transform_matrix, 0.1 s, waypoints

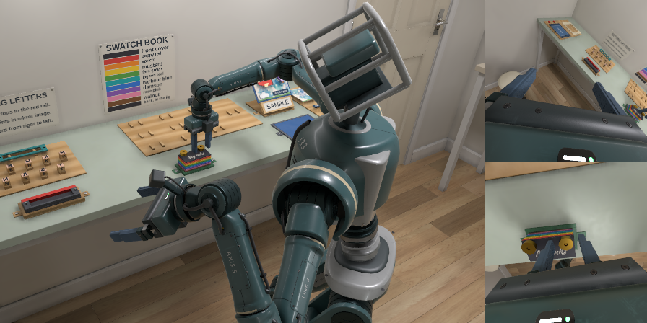R 522 -237 61, -1 -1 -100, -47 -88 1, 46. L 367 429 315, 88 0 -48, 9 -98 17, 110. Base. Camera -64 1063 934, 26 -80 -54, -93 -36 7
right matrix: 0.884 -0.467 -0.008 0.522 -0.467 -0.884 -0.008 -0.237 -0.003 0.011 -1.000 0.061; gripper: 0.046
left matrix: 0.467 0.092 0.880 0.367 0.196 -0.981 -0.001 0.429 0.863 0.173 -0.476 0.315; gripper: 0.110
base: 0.000 0.000 0.000

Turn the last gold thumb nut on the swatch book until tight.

right matrix: 0.885 -0.465 -0.009 0.513 -0.465 -0.885 -0.008 -0.241 -0.004 0.011 -1.000 0.101
left matrix: 0.467 0.092 0.880 0.367 0.196 -0.981 -0.002 0.429 0.863 0.173 -0.476 0.314
